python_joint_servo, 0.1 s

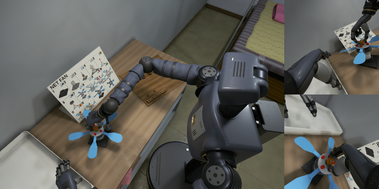R joints 78 23 -90 87 48 -62 59, 619 -22 151, 0 1 -100, 97 26 0, 20, tips 14 30 123, 24 65 125, 6 65 124, -10 42 56, -22 42 51. L joints 48 41 -46 64 120 -46 -56, 668 213 152, 17 -54 -82, -67 55 -50, 96, tips 15 12 123, 21 -106 124, 4 -106 125, -13 -107 122, -28 -104 102. Torso joints 723. Base. Camera 358 361 1088, 2 -57 -82, -99 -11 5
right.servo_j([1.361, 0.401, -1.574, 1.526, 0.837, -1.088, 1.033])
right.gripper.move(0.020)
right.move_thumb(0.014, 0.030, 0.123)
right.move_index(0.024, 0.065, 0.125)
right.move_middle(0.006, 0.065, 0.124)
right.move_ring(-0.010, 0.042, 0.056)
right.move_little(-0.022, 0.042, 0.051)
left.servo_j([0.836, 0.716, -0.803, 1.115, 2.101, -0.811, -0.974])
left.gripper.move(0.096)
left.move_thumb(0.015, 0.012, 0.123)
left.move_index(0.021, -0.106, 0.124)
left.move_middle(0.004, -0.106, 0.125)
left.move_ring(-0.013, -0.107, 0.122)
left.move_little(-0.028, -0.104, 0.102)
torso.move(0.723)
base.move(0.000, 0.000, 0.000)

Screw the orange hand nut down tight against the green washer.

right.servo_j([1.346, 0.273, -1.565, 1.461, 0.718, -1.406, 1.474])
right.gripper.move(0.005)
right.move_thumb(0.018, 0.051, 0.116)
right.move_index(0.022, 0.054, 0.121)
right.move_middle(0.006, 0.055, 0.121)
right.move_ring(-0.010, 0.044, 0.055)
right.move_little(-0.021, 0.042, 0.051)
left.servo_j([0.837, 0.713, -0.802, 1.109, 2.102, -0.813, -0.977])
